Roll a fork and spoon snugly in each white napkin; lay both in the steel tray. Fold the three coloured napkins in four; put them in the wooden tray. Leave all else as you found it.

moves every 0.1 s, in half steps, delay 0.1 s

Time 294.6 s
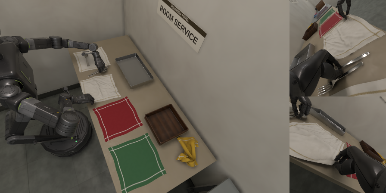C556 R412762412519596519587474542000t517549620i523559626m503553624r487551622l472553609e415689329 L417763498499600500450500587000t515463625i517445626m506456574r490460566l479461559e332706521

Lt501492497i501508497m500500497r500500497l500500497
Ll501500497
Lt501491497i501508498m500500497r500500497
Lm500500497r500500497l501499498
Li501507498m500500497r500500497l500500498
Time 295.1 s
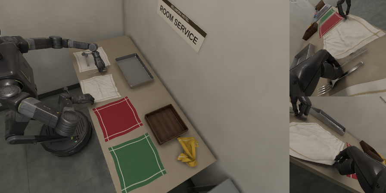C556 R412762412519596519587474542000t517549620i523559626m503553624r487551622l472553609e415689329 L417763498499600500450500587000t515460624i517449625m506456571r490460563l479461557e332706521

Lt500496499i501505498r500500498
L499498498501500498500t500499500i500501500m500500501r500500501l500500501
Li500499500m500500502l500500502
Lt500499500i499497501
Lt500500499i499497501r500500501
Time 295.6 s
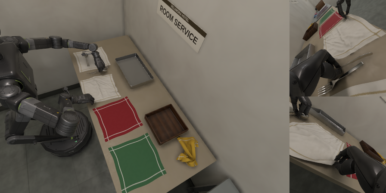C556 R412762412519596519587474542000t517549620i523559626m503553624r487551622l472553609e415689329 L417763498500600500450500587000t515461624i517451625m506456570r490460562l479460556e331706522

Lt500501499i499496500
Lt500504500i499494500
Lt501512500i498484500m500500502r500500502l500500501
Lt501513500i498480499m500500503l500500502
Lt500507500i498486499
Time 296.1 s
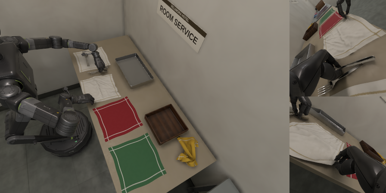C556 R412762412519596519587474542000t517549620i523559626m503553624r487551622l472553609e415689329 L417763498500600500450500587001t515466624i516444627m506456571r490460563l478461557e331706522

Lt499500500i500498499r500500502
Lm500500501l501500501
Lt500497500i500504500
Li500502500
hold
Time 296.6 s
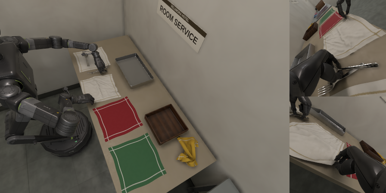C556 R412762412519596519587474542000t517549620i523559626m503553624r487551622l472553609e415689329 L417763498500600500450500587010t515471624i515435625m506456574r490460566l479461559e331706522

hold
Lt500502500i500499500
hold
L498496501
L498494501
L498492501
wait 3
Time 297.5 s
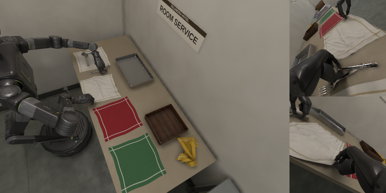C556 R412762412519596519587474542000t517549620i523559626m503553624r487551622l472553609e415689329 L417762498500600500450500587012t515472624i515434625m506456574r490460566l479461559e331706522

L498496501498514501500
L498494501498528501500
L498494501500534500500
L498496501500534500500
L498498501500522500500
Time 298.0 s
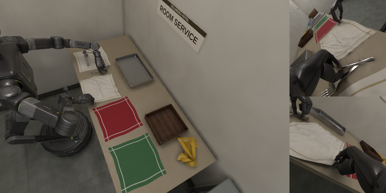C556 R412762412519596519587475542000t517549620i523559626m503553624r487551622l472553609e415689329 L417762499500600500467500595012t515472624i515434625m506456574r490460566l479461559e335705519

L498498499
hold
Lt500498500i500503500
Li500502500
Lt501494499i501507498m500500498r500499498l500500498
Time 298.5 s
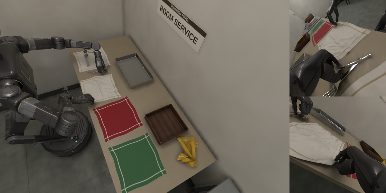C556 R412762412519596519587474542000t517549620i523559626m503553624r487551622l472553609e415689329 L417762498500600500474500597011t515472624i515435625m506456574r490460566l479461559e338704518

Lt500500501i500501500m500500501r499500500l500501500
Lt500498499i500503499m500500499r500500499l500501500
Lt500501501i499498501m500500501r500500501l500500501
Lt500498500i500501500
Lt500494499i500504499m500500497r500499498l500499498
Lt500497500i500503500m500500501r499500500l500500501
Lt500496501i500502501m500500501r500500501l500500501
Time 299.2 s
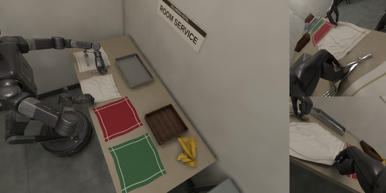C556 R412762412519596519587474542000t517549620i523559626m503553624r487551622l472553609e414689329 L417762498500600500474500596004t515467624i516439625m506456573r490460565l479461559e338704518

Lt500498501i500501501
Lt500496500i501504500
Lt500494500i501505500
Li501505500
Lt500499499i500501499
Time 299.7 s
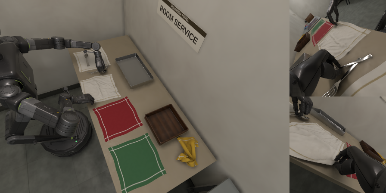C556 R412762412519596519587474542000t517549620i523559626m503553624r487551622l472553609e414689329 L417762498500600500474500596000t515462625i516443626m506456574r490460566l479461560e338704518

Lt501495498i501505498m500500499r500500498l500500499
Lt501492497i501507497m500500497r500500497l501500497
hold
Lm500500497r500500497l501500497
Lm500500497r500500497l500500498
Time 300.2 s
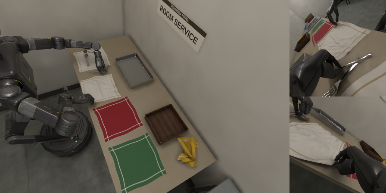C556 R412762412519596519587474542000t517549620i523559626m503553624r487551622l472553609e415689329 L417762498500600500474500596000t515461624i517445625m506456572r490460564l479461557e338704518

Lm500500497l500500498
Lm500500497r500500497l500500498
hold
Lm500500497r500499498l500499498
L498496501
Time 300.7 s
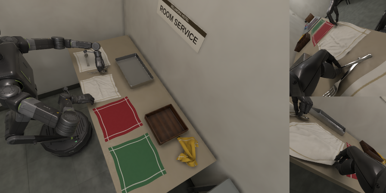C556 R412762412519596519587474542000t517549620i523559626m503553624r487551622l472553609e415689329 L417762498500600500474500596000t515460624i517446625m506456567r491460559l479461554e338704518

L498492501
L498486501m500499498r499499499l500499499
L498486501
L498484501r499499499
L498484501t499501501i499499501m500501510r500501508l501502507
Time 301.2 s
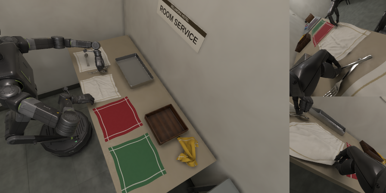C556 R412762412519596519587474542000t517549620i523559626m503553624r487551622l472553609e415689329 L417760498500600500474500597000t515458624i517447624m506455564r490458558l478459552e338704518

L498486501t500498501i500501501
Li500502501
Lt500497499i500503499l500500502
Lt501493497i501507497m500500499r500500499l500500499
Lt501495498i501505498
